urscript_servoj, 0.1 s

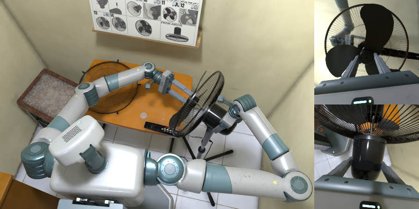R joints 102 98 -100 130 -86 81 -23, 380 -478 983, 12 16 -98, 82 -57 1, 108. L joints 62 -3 -80 59 -29 63 13, 494 -313 990, -56 -83 -2, -24 19 -95, 58. Torso joints 722. Base. Camera -163 -246 2259, 43 6 -90, 8 -100 -3
servoj([1.7775, 1.7116, -1.7463, 2.2728, -1.5044, 1.4223, -0.4086]) # right
rq_move(41) # right
servoj([1.0831, -0.0593, -1.3913, 1.0293, -0.5023, 1.1018, 0.2183]) # left
rq_move(140) # left
set_torso([0.722])
set_base([0.000, 0.000, 0.0000])

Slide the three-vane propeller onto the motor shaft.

servoj([1.7774, 1.7117, -1.7463, 2.2745, -1.5037, 1.4244, -0.4091]) # right
rq_move(61) # right
servoj([1.0827, -0.0560, -1.3892, 1.0289, -0.5001, 1.1064, 0.2171]) # left
rq_move(160) # left
set_base([0.000, 0.000, 0.0007])
